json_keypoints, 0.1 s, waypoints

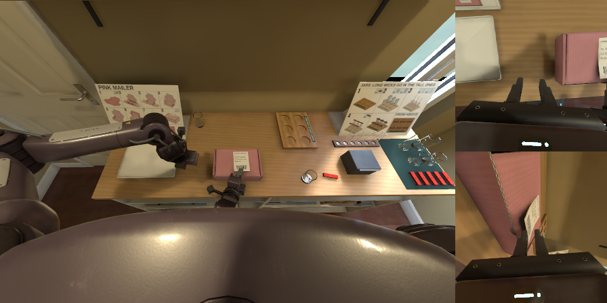R 382 -58 105, 85 -33 -40, 43 0 90, 13. L 408 168 162, 24 -3 -97, -14 -99 0, 32. Base. Head 0 60. Camera 121 2 762, 49 0 -87, 0 -100 0
{"right": {"points": [279.5, -17.9, 152.9, 374.6, -58.0, 89.5, 388.8, -58.1, 119.5]}, "left": {"points": [379.3, 172.1, 278.0, 404.4, 142.7, 161.5, 411.7, 194.2, 161.6]}, "base": [0.0, 0.0, 0.000], "head": [0.001, 1.052]}

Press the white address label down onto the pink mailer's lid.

{"right": {"points": [259.9, -39.1, 190.6, 346.0, -80.1, 109.0, 377.2, -80.9, 175.3]}, "left": {"points": [381.9, 165.1, 276.8, 407.1, 135.3, 160.4, 414.1, 186.8, 160.3]}, "base": [0.0, 0.1, 0.001], "head": [0.004, 1.051]}
